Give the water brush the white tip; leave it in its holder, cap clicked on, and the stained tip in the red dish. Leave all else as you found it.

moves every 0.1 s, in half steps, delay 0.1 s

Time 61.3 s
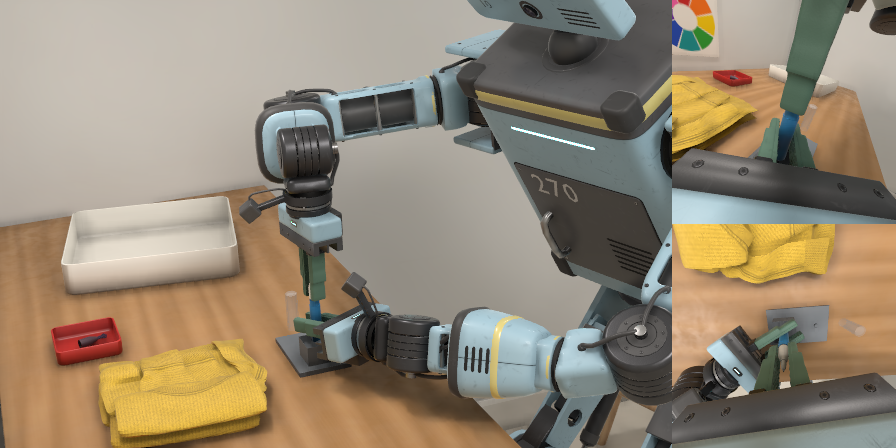C520 R484658614499600500472500596013e477614689 L480672619429514569570500572014e587655548

R501500498500612500500e500498500
R501500498500612500500
R501500498498612499500
R500500500498610499500
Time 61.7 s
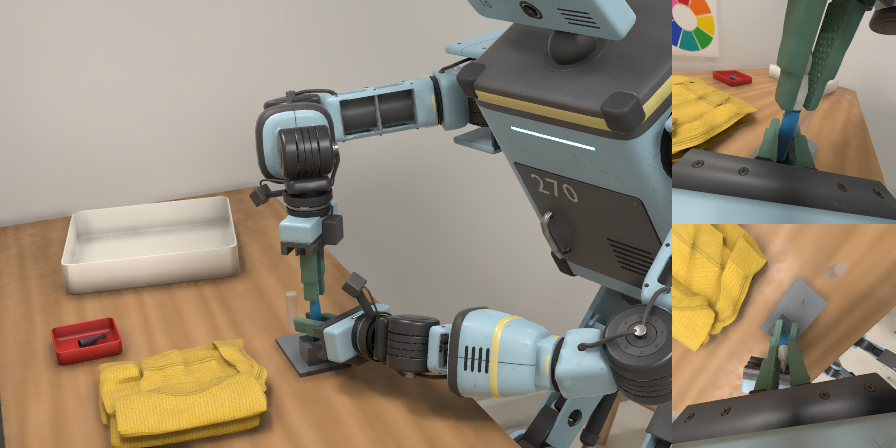C520 R484658614499600501543500590013e477613689 L480672619429514569570500572014e587655548

R500500500498612499500
R500500500500588500500
R500500500500542500500
hold
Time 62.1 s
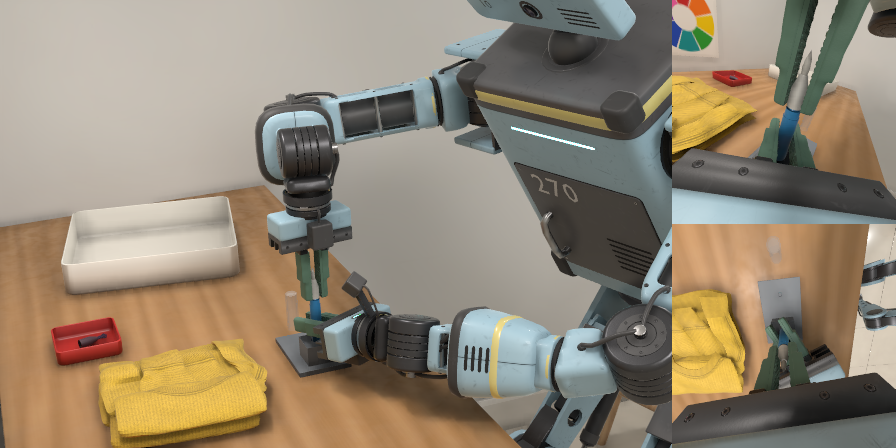C520 R484658614499600500591500541013e477615689 L480672619429514569570500572014e587655548

R500500500499502497500
hold
R501500498500500500500
R503500499500500500511
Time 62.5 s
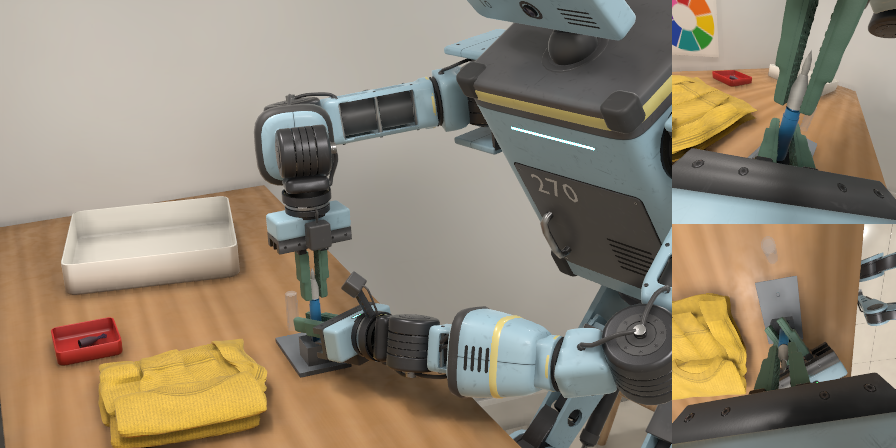C520 R483658614500600500592500540013e477615689 L480672619429514569570500572014e587655548

hold
R500500500
hold
R499500502500474500500
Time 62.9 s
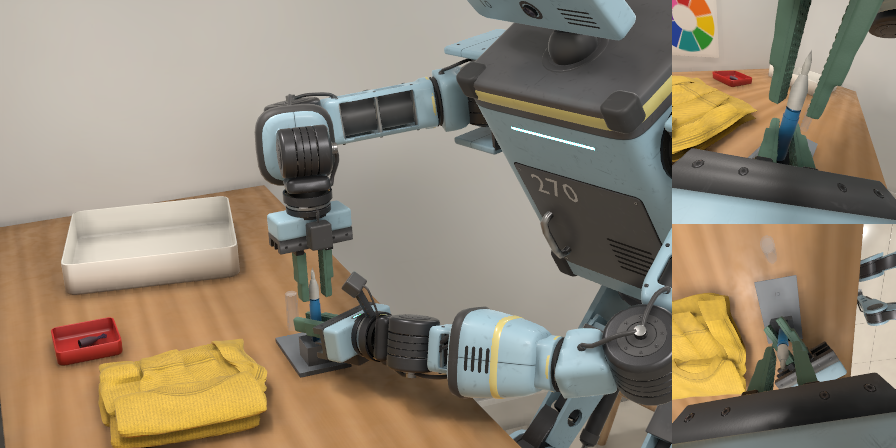C520 R484658614500600500592500540024e477615689 L480672619429514569570500572014e587655548

R499500502500430500500
R500500500500400500500e499490502
R500500500500390500500
R500500500500388500500
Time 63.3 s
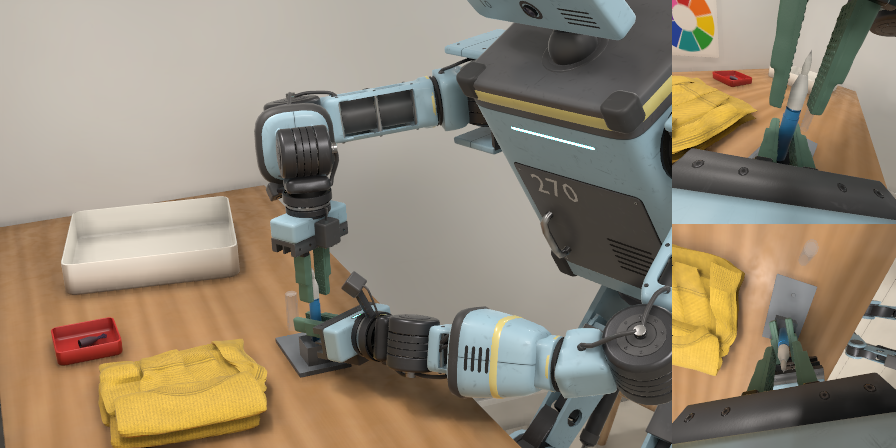C520 R484658614500600500558500582024e477614689 L480672619429514569570500572014e587655548

R500500500500388500500
R500500500500388500500
R500500500500388500500
R500500500500388500500
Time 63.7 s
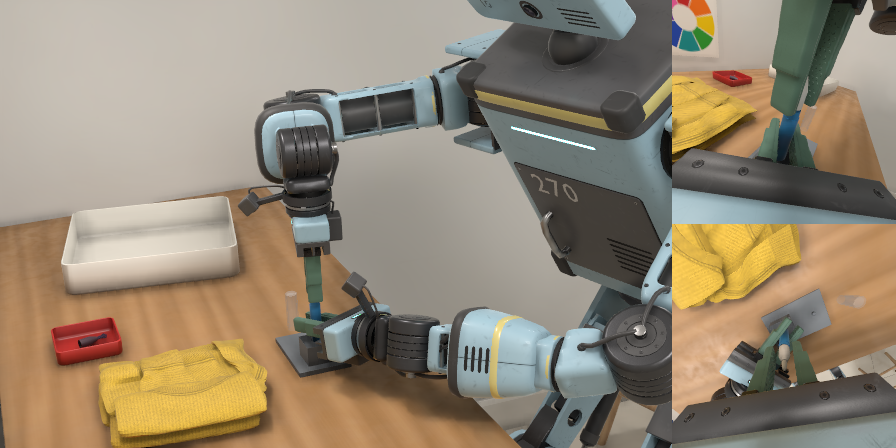C520 R484658614500600500469500595024e477613689 L480672619429514569570500572014e587655548

R500500500498388499500
R500500500498388499500
R500500500500388500500
R500500500500388500500e499490497
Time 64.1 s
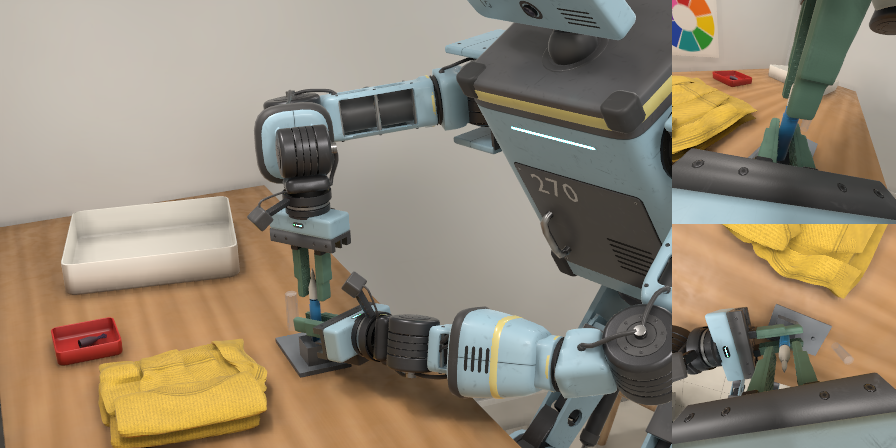C520 R484658614500600500409500542024e477613690 L480672619429514569570500572014e587655548

R501500498500386500500
R500498500500388500500
R500500500500388500500
R500500500500388500500
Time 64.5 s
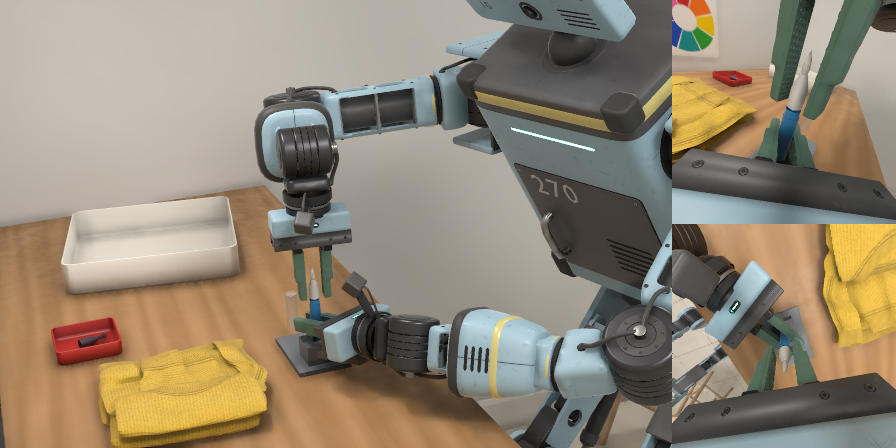C520 R484658614500600500408500461024e477612690 L480672619429514569570500572014e587655548

R500500500500388500500
R500500500500388500500
R500500500500388500500
R500500500500388500500
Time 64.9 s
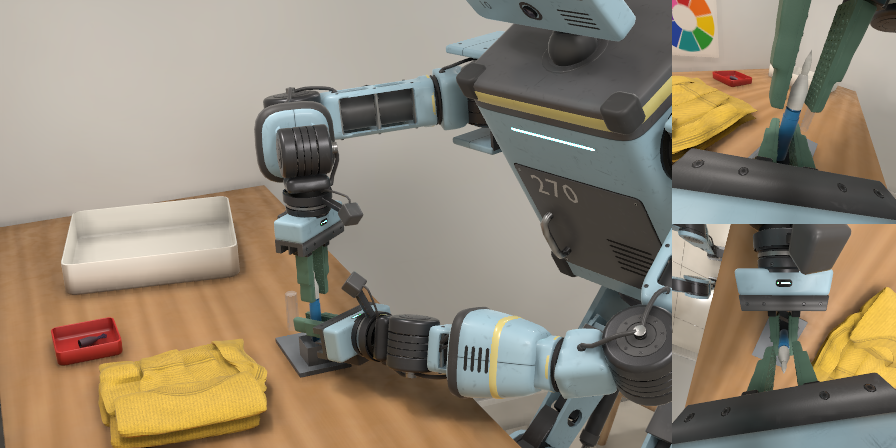C520 R484658614500600500458500409024e477612690 L480672619429514569570500572014e587655548

R500500500500388500500e500494500
R500500500500388500500
R500500500500388500500
R500502500501388498500
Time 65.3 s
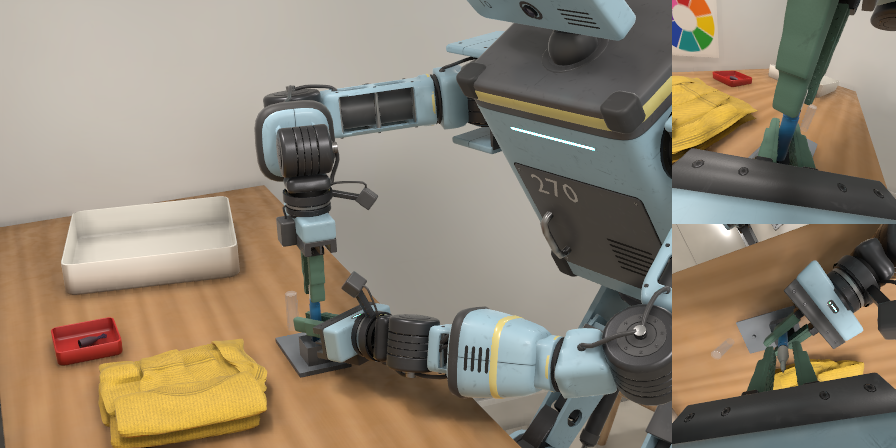C520 R484658614500600500548500412024e477611690 L480672619429514569570500572014e587655548

R500500500501390498500
R500500500500388500500
R500500500500388500500
R500500500500414500500
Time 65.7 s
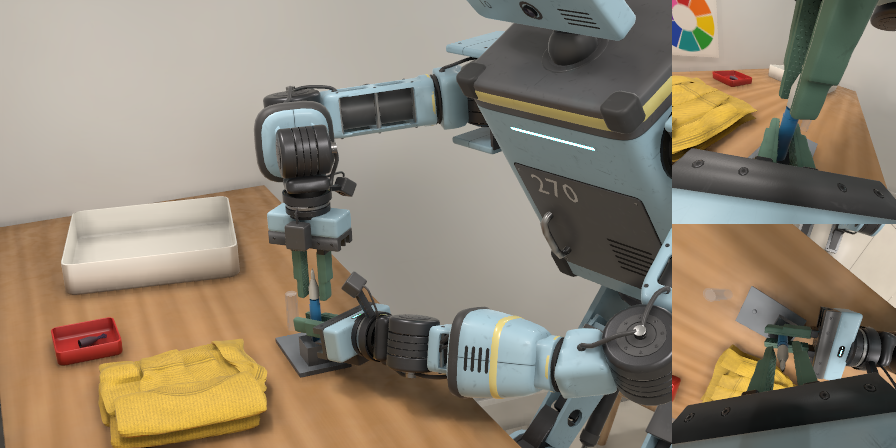C520 R484658614500600500597500476024e477612690 L480672619429514569570500572014e587655548

R500500500500456500500
hold
hold
R500500500500502500476
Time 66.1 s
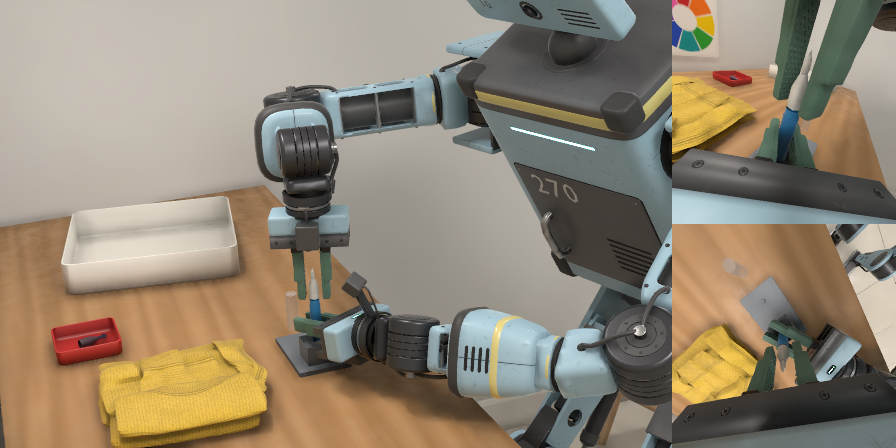C520 R484658614500600500600500495024e477612690 L480672619429514569570500572014e587655548

hold
hold
hold
R502500501500524500500e499492502
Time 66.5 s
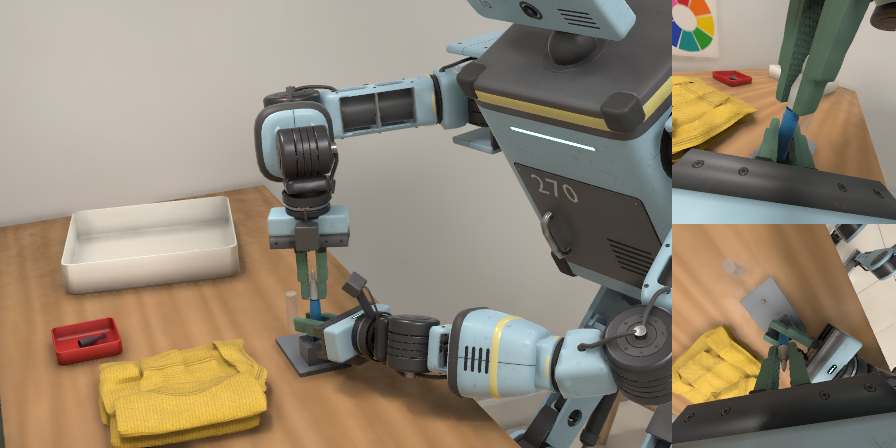C520 R484658614500600500600500494013e477612690 L480672619429514569570500572014e587655548

R502500501500568500500
R502500501500600500500
R502500501500610500500
R502500501500614500500
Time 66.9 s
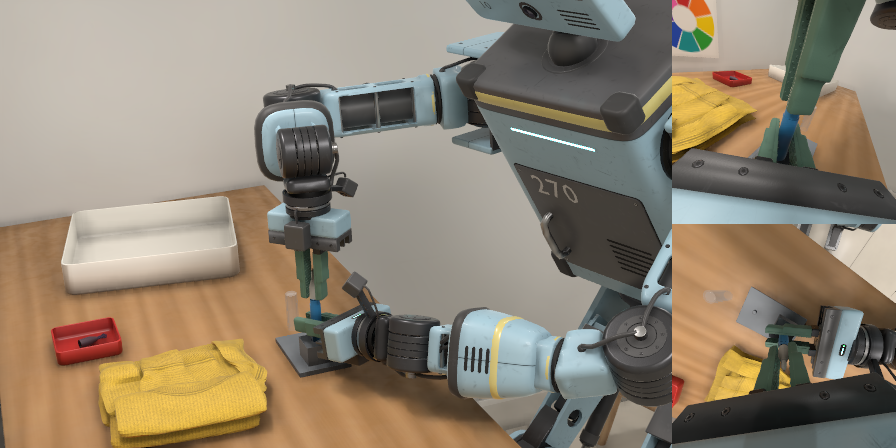C520 R483658614499600500577501436013e477611690 L480672619429514569570500572014e587655548

R503500499501612498500
R503500499499612497500
R503500499498612499500
R503500499500614500500e500498500
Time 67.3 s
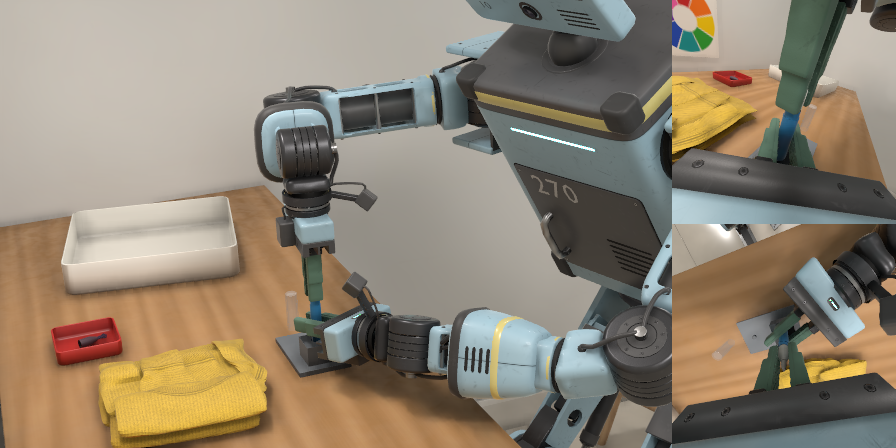C520 R483658614499600500515500401013e477612690 L480672619429514569570500572014e587655548

R503500499501612498500
R503500499499612497500
R503500499498612499500
R503500499500614500500
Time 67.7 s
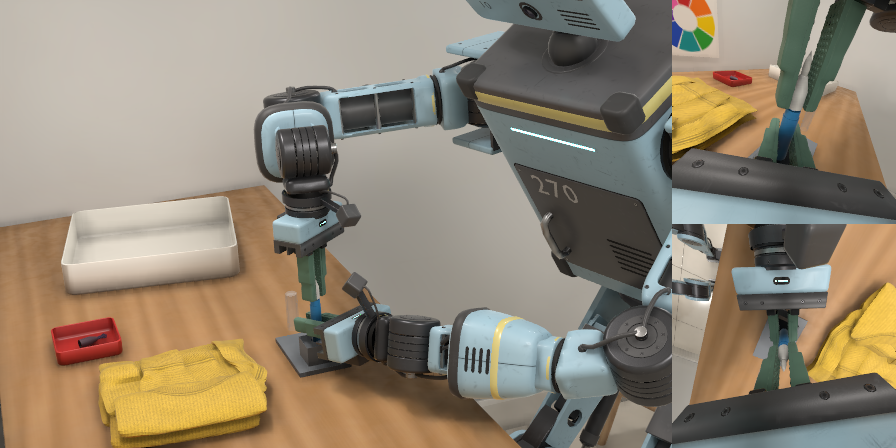C520 R483658614500600500437500422013e477612690 L480672619429514569570500572014e587655548

R503500499500612500500
R501500498500612500500e500498500
R501500498498612499500
R501500498498614499500
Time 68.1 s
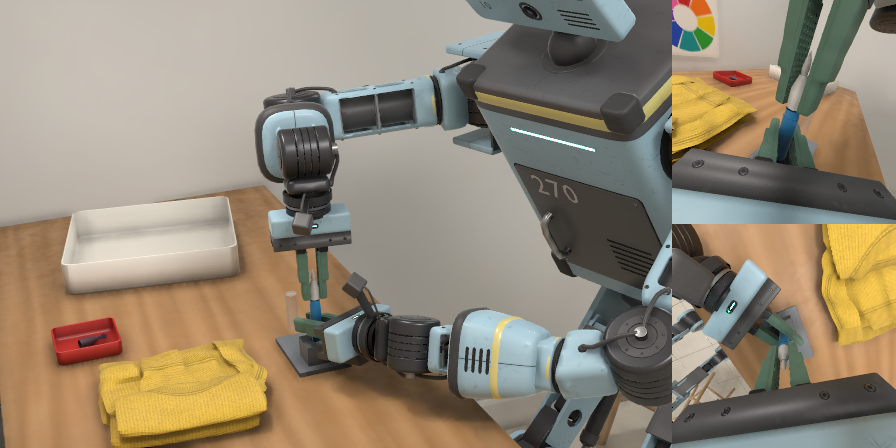C520 R483658614499600500400499504013e477612690 L480672619429514569570500572014e587655548

R501500498498614499500
R501500498500612500500
R501500498500612500500
R501500498498612499500
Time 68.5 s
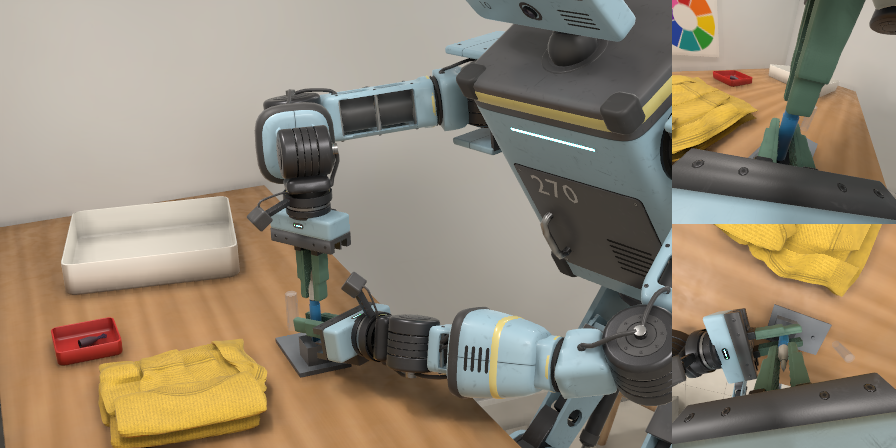C520 R484658614499600500436499577013e477613689 L480672619429514569570500572014e587655548

R500500500498612499500e500498500
R500500500498612499500
R501500498498610499500
R501500498500612500500
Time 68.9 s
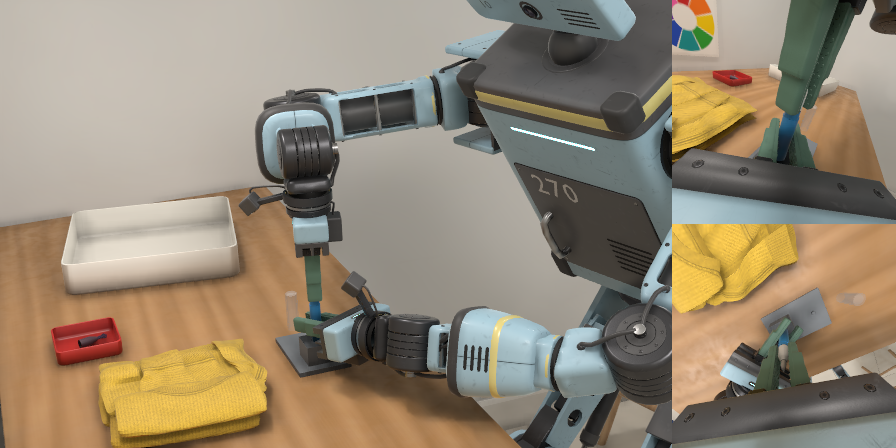C520 R484658614499600500503500600013e477613690 L480672619429514569570500572014e587655548

R501500498500612500500
R500500500498612499500
R500500500498612499500
R500500500498588499500
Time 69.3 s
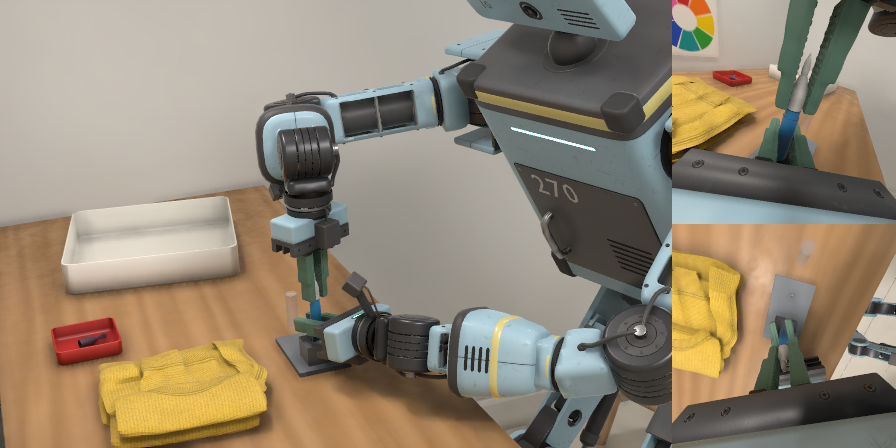C520 R484658614499600500576500565013e477615689 L480672619429514569570500572014e587655548

R500500500500544500500
hold
hold
R500500500499500497511
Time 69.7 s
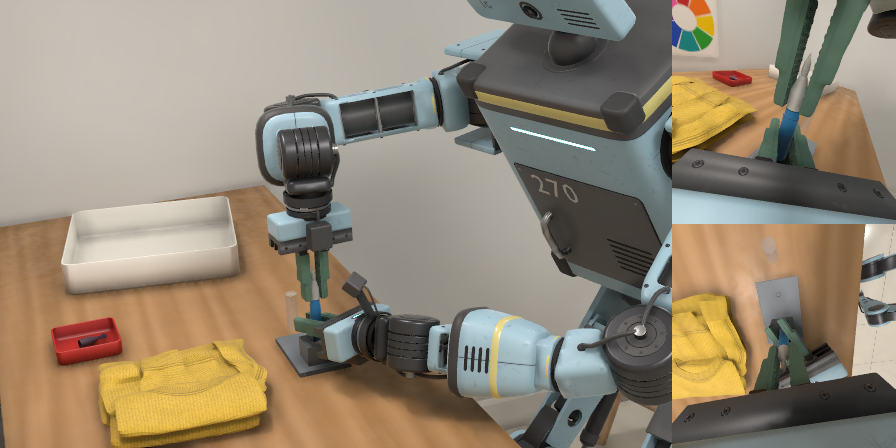C520 R484658614499600500592501540013e477615689 L480672619429514569570500572014e587655548

hold
R500500500500500500500
R500500500
R500500500500492500500
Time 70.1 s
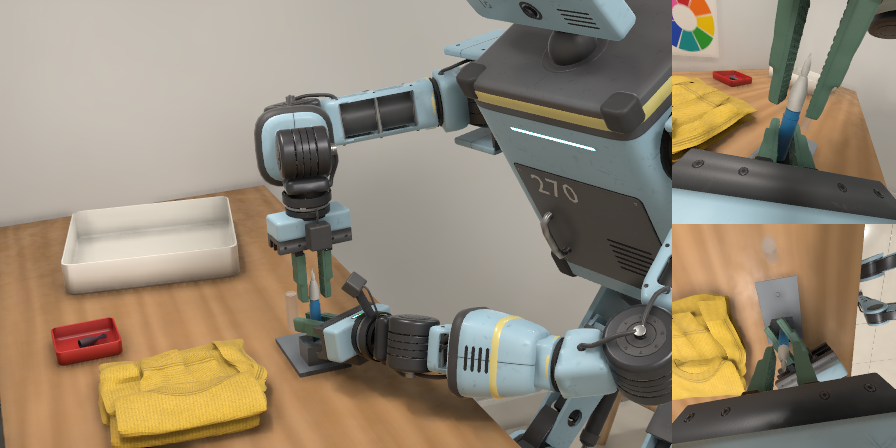C520 R484658614500600500592500540024e477615689 L480672619429514569570500572014e587655548

R500500500500454500500e499490502
R500500500500412500500
R500498500500392500500
R502500501500388500500
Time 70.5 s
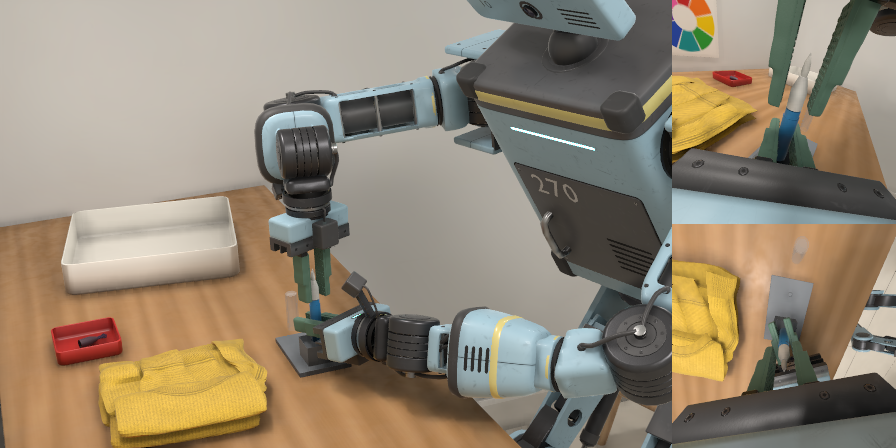C520 R484658614500600500558500581024e477614689 L480672619429514569570500572014e587655548

R500500500500388500500
R500502500500388500500
R500500500500388500500
R500500500500388500500
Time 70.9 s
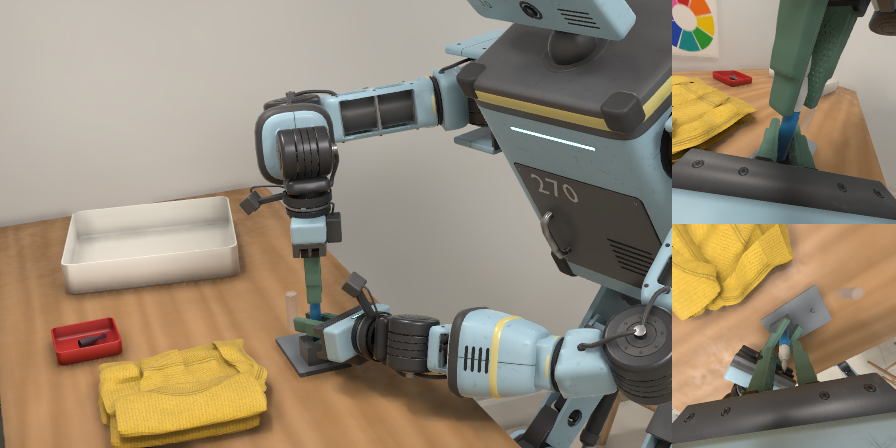C520 R484658614500600500490500599024e477614689 L480672619429514569570500572014e587655548

R500500500500388500500
R500500500500386500500
R500500500500388500500e499492502
R500500500501388498500
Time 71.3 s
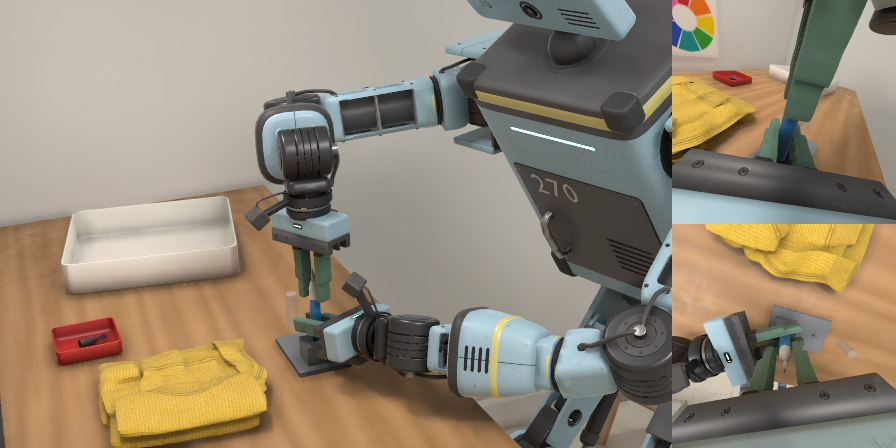C520 R484658614500600500413500550024e477613690 L479672619429514569570500572014e587655548

R500500500501388498500
R500500500498388499500
R500500500498388499500
R500500500500388500500
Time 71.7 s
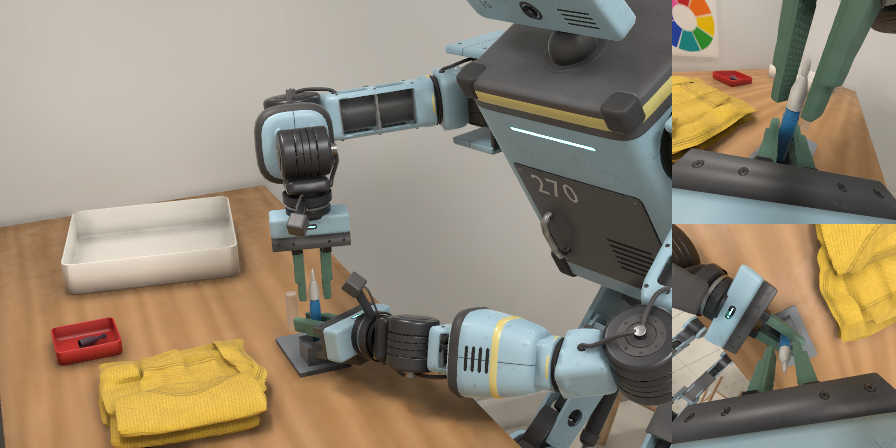C520 R484658614500600500405500470024e477613690 L479672619429514569570500572014e587655548

R500500500500388500500
R500500500500388500500
R500500500500388500500e499492502
R500500500500388500500
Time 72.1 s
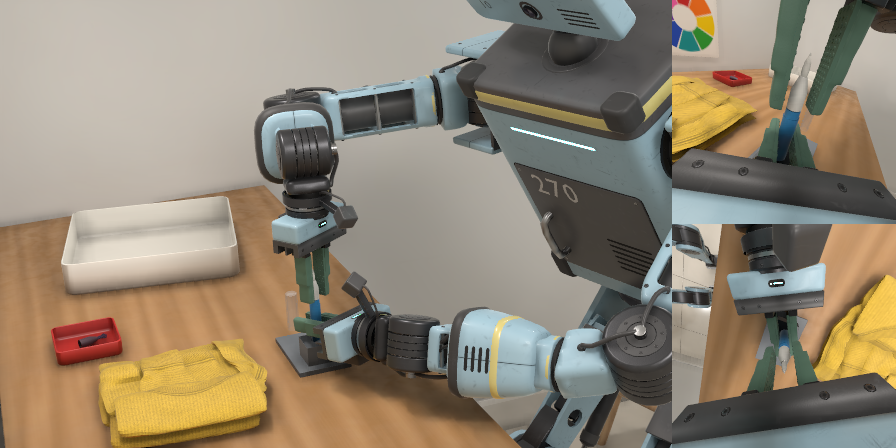C520 R484658614500600500449500414024e477613690 L479672619429514569570500572014e587655548

R500498500500388500500
R500500500500388500500
R500500500500388500500
R500500500500388500500
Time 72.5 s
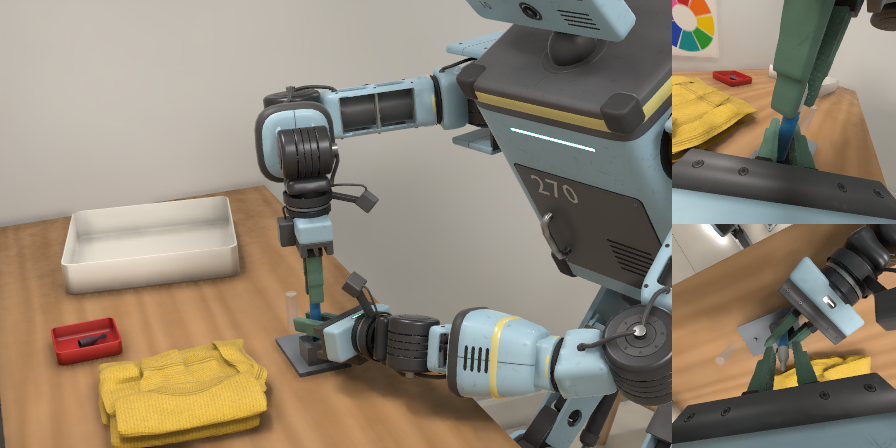C520 R484658614500600500538500408024e477612690 L480672619429514569570500572014e587655548

R500500500500388500500
R500500500501388498500
R500500500501388498500e500492500
R500500500500396500500
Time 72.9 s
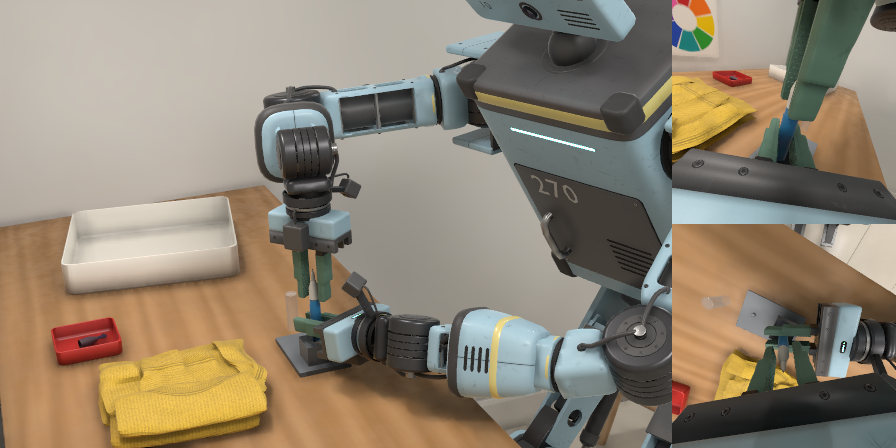C520 R484658614500600500590500457024e477612690 L480672619429514569570500572014e587655548

R500500500500434500500
hold
hold
R500500500500500500476
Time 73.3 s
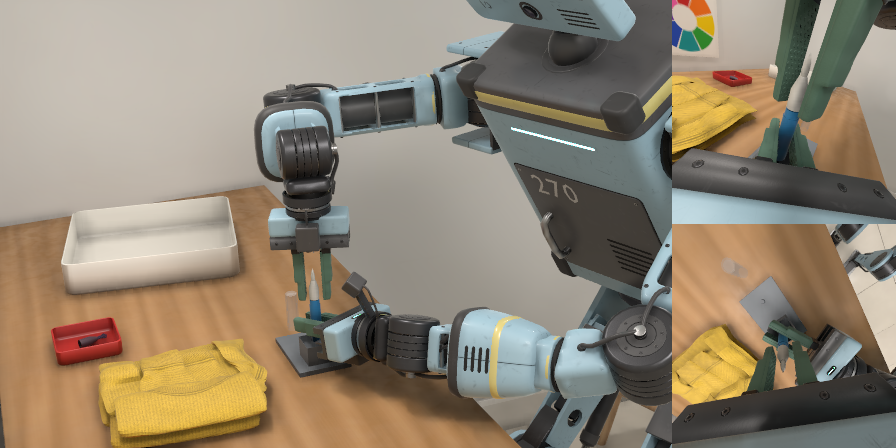C520 R484658614500600500600500495024e477611690 L480672619429514569570500572014e587655548

hold
hold
hold
R500500500500508500500
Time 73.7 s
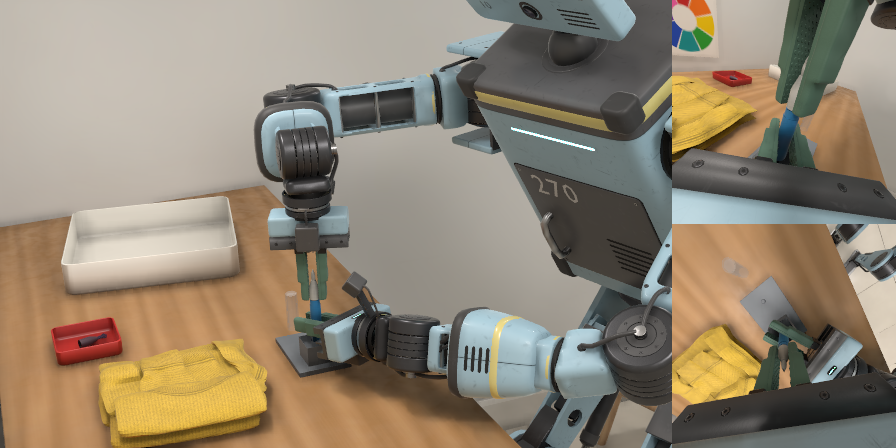C520 R484658614500600500600500495013e477611690 L480672619429514569570500572014e587655548

R500500500500544500500
R500500500500584500500
R500500500500602500500
R502500501500606500500
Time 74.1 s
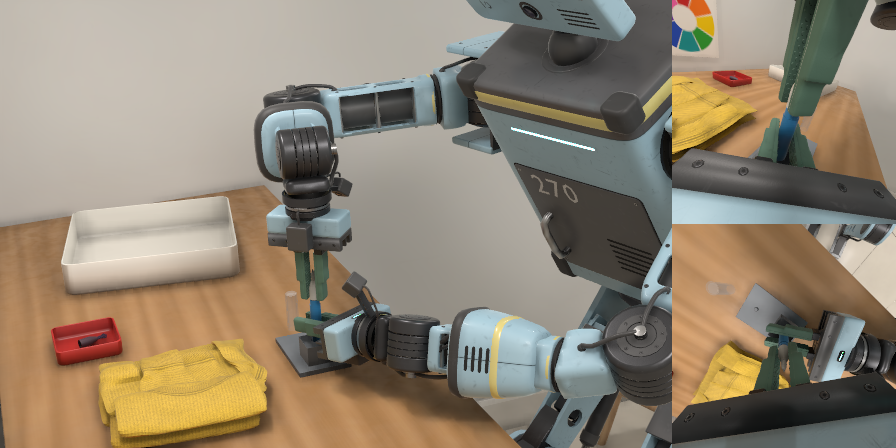C520 R483658614500600500589500455013e477611690 L480672619429514569570500572014e587655548

R502500501500608500500
R503500499500606500500
R503500499500606500500e500496500
R503500499500606500500
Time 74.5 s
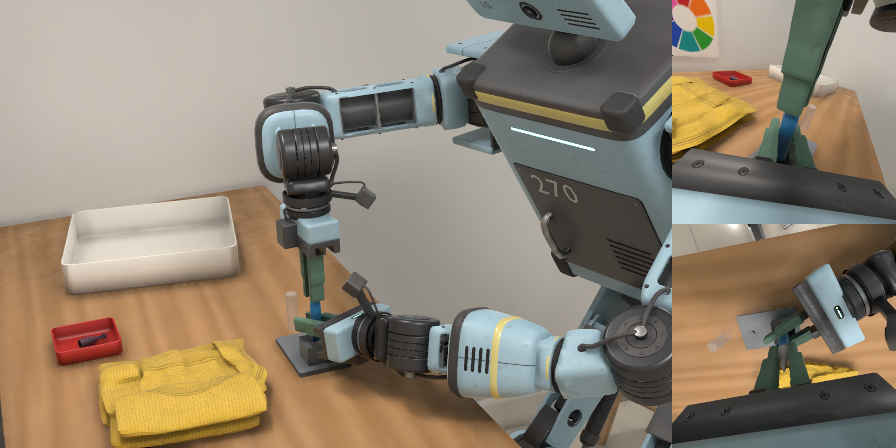C520 R483658614499600500530500405013e477612690 L480672619429513569570500572014e587655548

R502500501499606497500
R503500499499606497500
R503500499500608500500
R503500499500608500500
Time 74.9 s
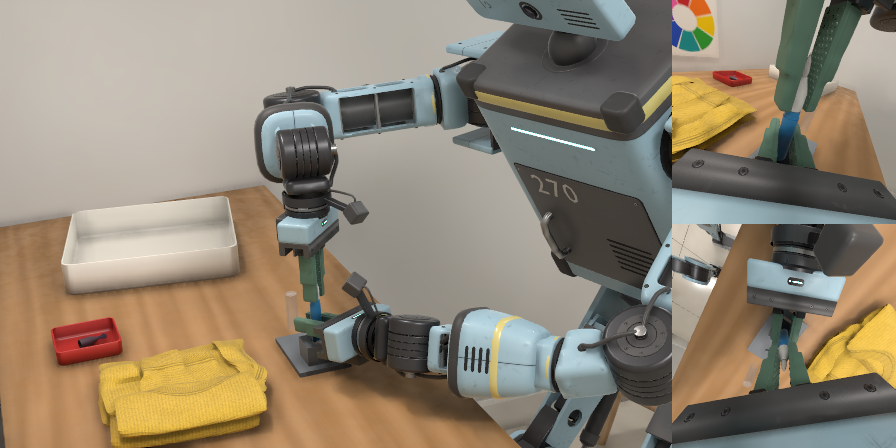C520 R483658614500600500454500411013e477612690 L480672619429514569570500572014e587655548

R503500499498606499500
R501500498498606499500
R501500498501606498500e500498500
R501500498501608498500
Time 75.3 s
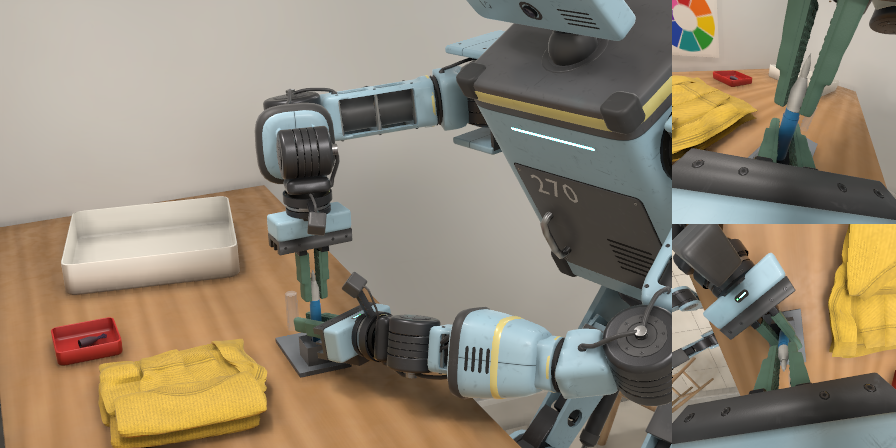C520 R483658614499600500405499470013e477613690 L480672619429514569570500572014e587655548

R503500499500608500500
R503500499500606500500
R501500498498608499500
R501500498498608499500
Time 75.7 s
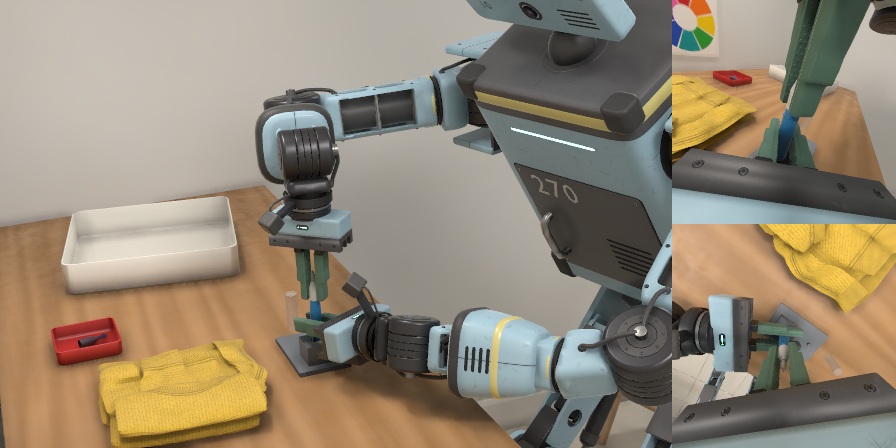C520 R484658614499600500417499556013e477613689 L480672619429514569570500572014e587655548

R500500500498606499500
R501500498500606500500e500498500
R501500498501608498500
R501500498500602500500
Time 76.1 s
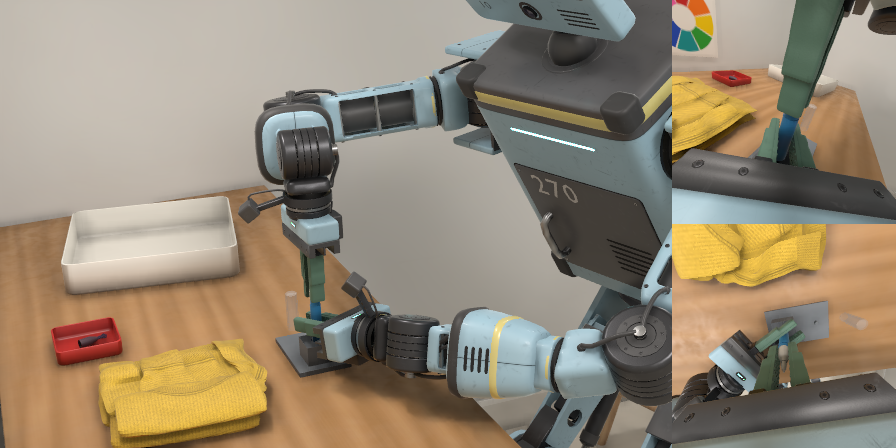C520 R484658614500600500481500598013e477613689 L480672619430514570570500571015e587655548

R500500500500564500500
R500500500500524500500
hold
hold
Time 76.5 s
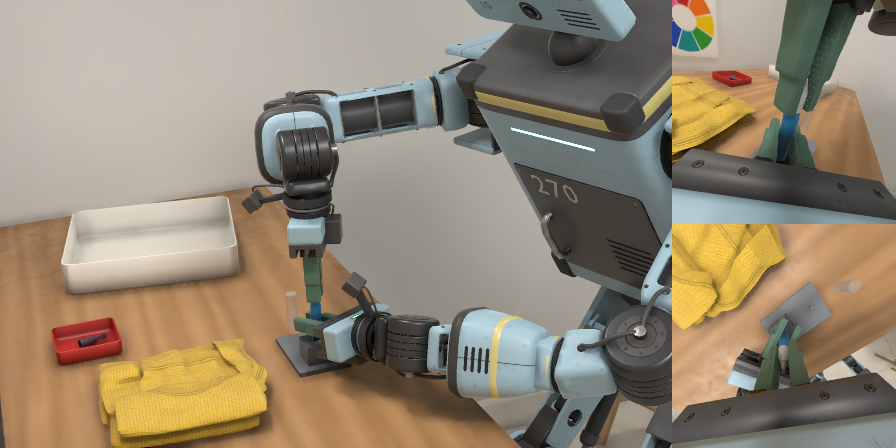C520 R484658614500600501509499600013e477614689 L480672619429514569570500571014e587655548

R500500500498502499519
hold
R500500500500500500500
hold
hold
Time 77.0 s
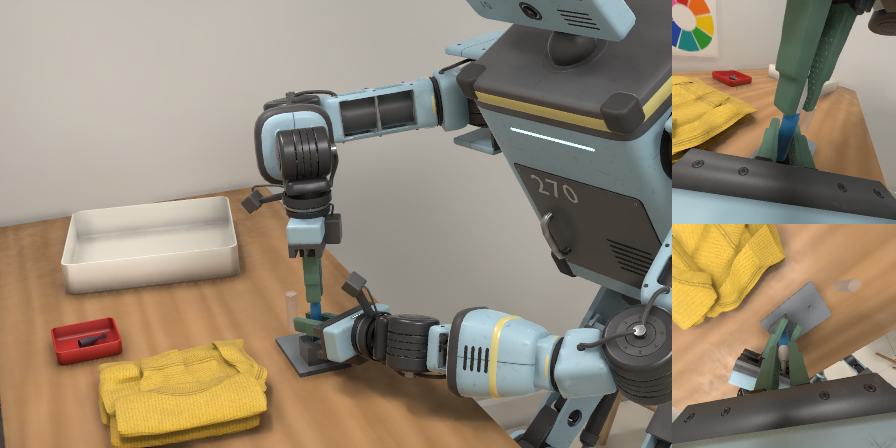C520 R484658614500600500510500600014e477614689 L480672619429514569570500572014e587655548

hold
hold
hold
R500494500499500502504
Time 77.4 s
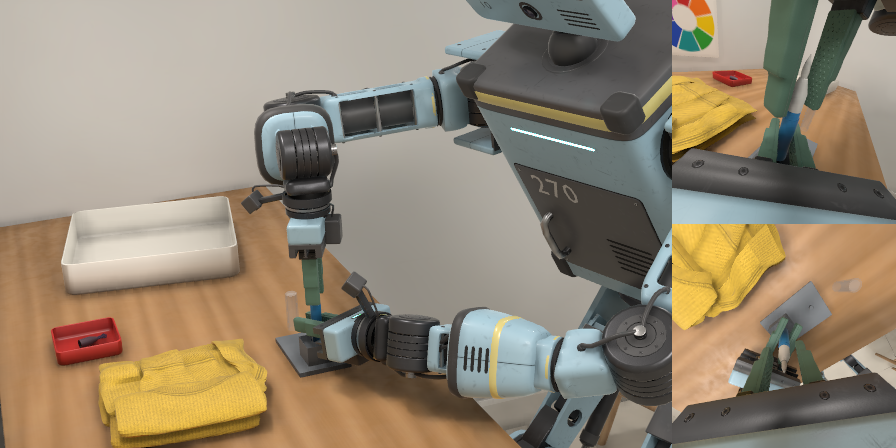C520 R484658614500600500510500600032e477614689 L479672619429514569570500572014e587655548

R500480500499498502500
R500462500499496502500
R498444499498496504500
R496446503499494506500
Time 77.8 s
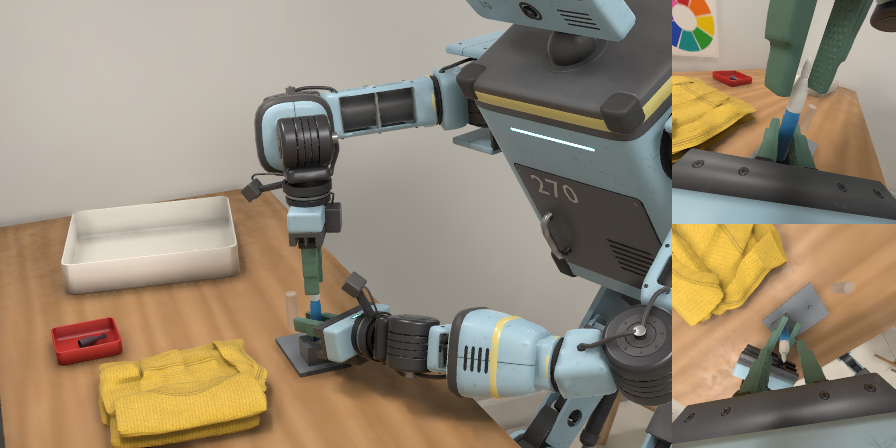C520 R483651614498600499508501600036e477610689 L479672619429514569570500572014e587655548

R496462507499492506500
R493484514497488510500
R488494523494484515500
R484500532494478520500
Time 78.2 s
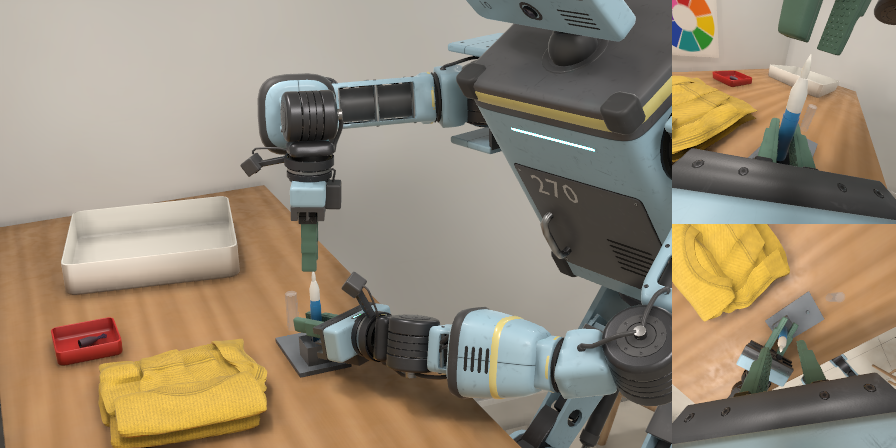C520 R482646616492600497501503600036e477607691 L479672619429514569570500572014e587655548

R483502536493474521500
R483504536493472523500
R482504536493472523500
R482504536493472523500
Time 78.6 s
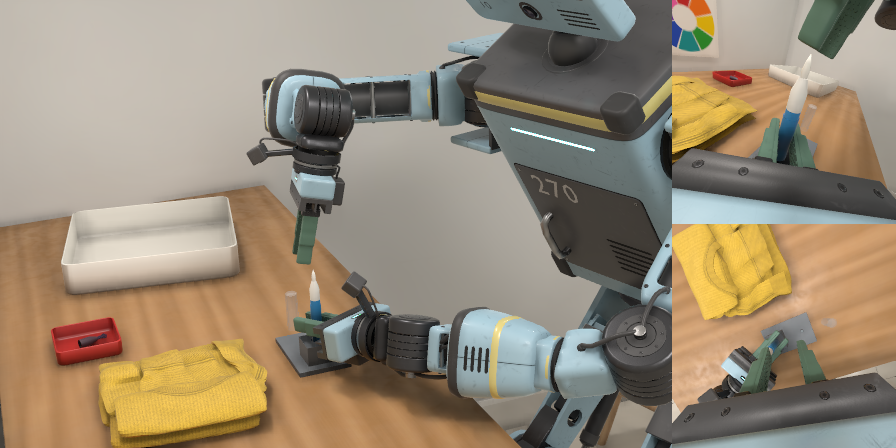C520 R479646623477597489481506598036e476607702 L480672619429514569570500572014e587655548

R483506534493474523500
R484508532493474523500e506500559
R486510527493476521500
R489510521495480518500
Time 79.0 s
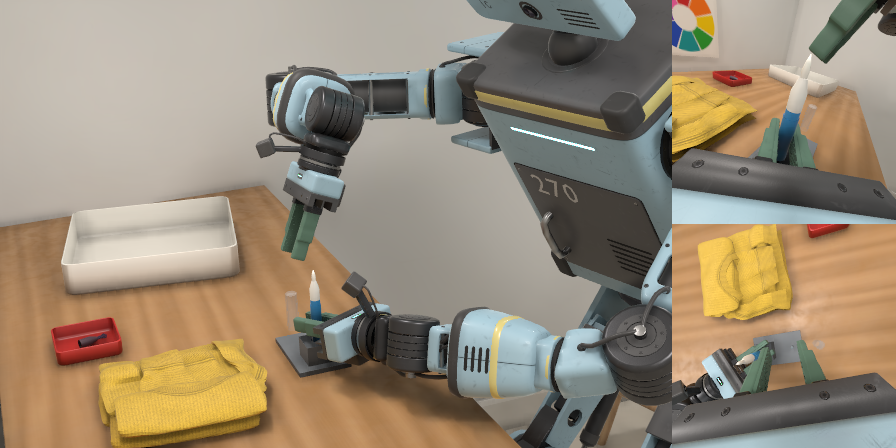C520 R475648631462590477459506591036e476608718 L479672619429514569570500572014e587655548

R493512519498486513500
R490522524496488512500
R487542534495484513500
R484556539494480515500
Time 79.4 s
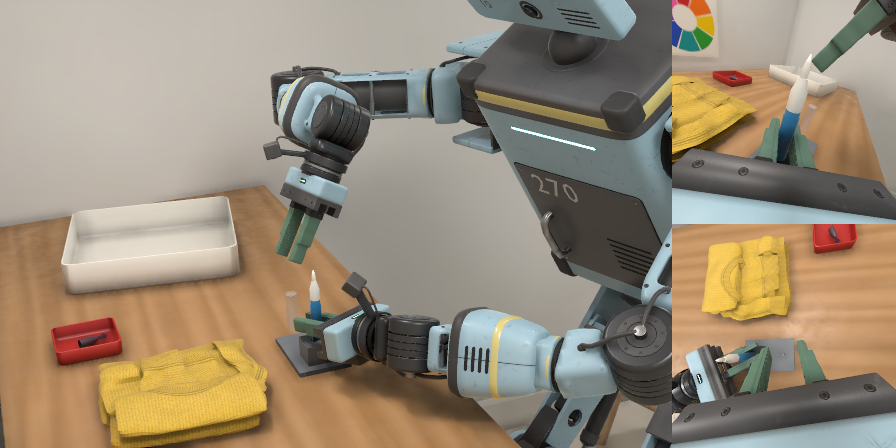C520 R473652635457586471450504586036e478610724 L480672619429514569570500572014e587655548

R487558534494480515500
R492548525495484513500
R494532515497490510500
R498518508
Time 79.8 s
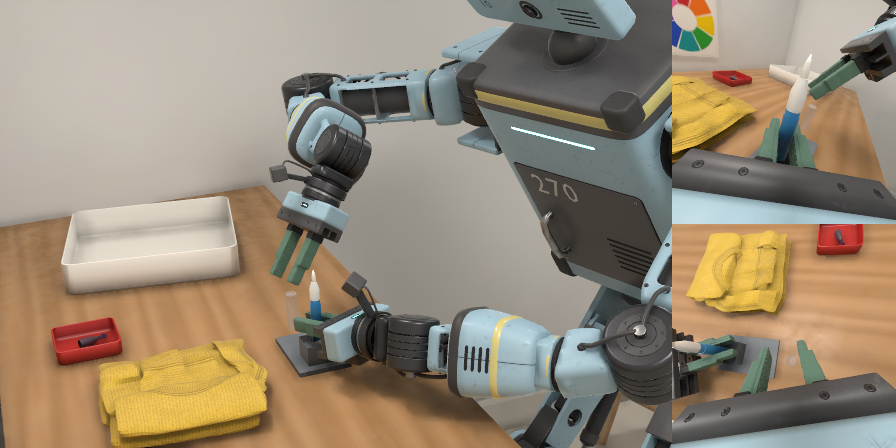C520 R470663642452579462438500578036e483617739 L479672619429514569570500572014e587655548

R498510504499498502500
R499506502
R499502502
hold
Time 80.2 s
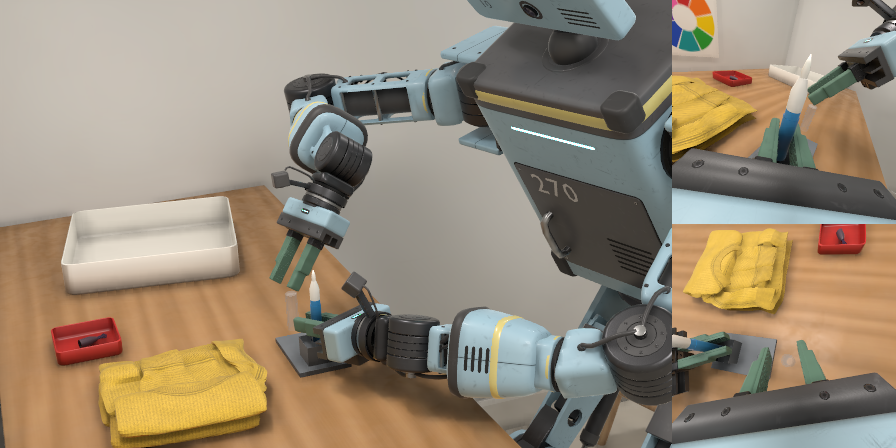C520 R470665643452579461437500578036e484617740 L479672619429514569570500572014e587655548

hold
R500514500500500500497
R500530500
R499544502e501512498
R500550500e500514500
